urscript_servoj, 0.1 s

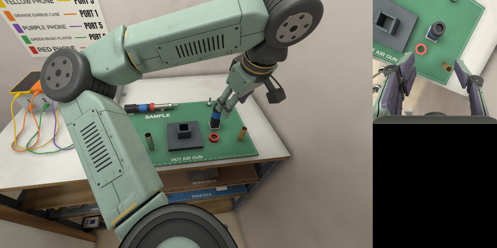R joints -33 110 56 123 72 107 58, 558 -185 1008, 30 0 -95, 43 -89 14, 64. Torso joints 571. Camera 235 -10 1299, 67 -8 -74, -12 -99 0
servoj([-0.5839, 1.9210, 0.9814, 2.1462, 1.2542, 1.8665, 1.0064])
rq_move(119)
set_torso([0.571])

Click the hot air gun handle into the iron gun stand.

servoj([-0.6185, 1.9156, 1.0576, 2.1223, 1.3373, 1.8286, 1.3739])
set_torso([0.570])
